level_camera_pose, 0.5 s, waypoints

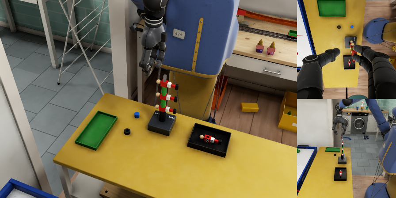R 22 703 966, -2 100 1, 44 -1 90, 37, tips 0 -30 177, 15 29 178, -15 29 178. Camera 1042, 1 67 74, 100 -2 0
R505676491498600501544499590037t500500500i500500500m500500500

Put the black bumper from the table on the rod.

R484711486499600501540500592037
